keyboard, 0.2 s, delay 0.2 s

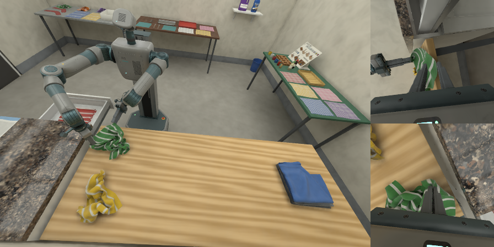R -547 874 489, 0 100 0, -77 0 64, 3. L -501 943 731, -25 32 -91, 8 95 31, 30. Base. Camera 1752, 8 77 63, 99 -11 0

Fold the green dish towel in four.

R> z3 L> d1 r1
